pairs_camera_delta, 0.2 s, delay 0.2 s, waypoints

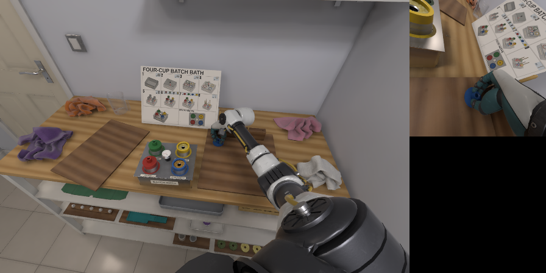R 66 17 921, 0 71 71, -70 -50 51, 14, tips 15 31 124, 24 60 125, 6 60 125, -10 40 66, -21 39 60. Base. Head -37 45. Camera 695, 0 -71 -71

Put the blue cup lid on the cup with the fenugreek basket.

position x=-1 y=-14 z=-16 grip=-14 thumb thumb_x=+2 thumb_y=+15 thumb_z=-5 index index_x=-1 index_y=-6 index_z=-2 middle middle_x=-1 middle_y=-6 middle_z=-3 ring ring_x=+0 ring_y=+0 ring_z=-4 little little_x=+2 little_y=+0 little_z=-5 | base forward=+0 left=+0 turn_left=+0.0 | head pan=+0.5 tilt=+0.1
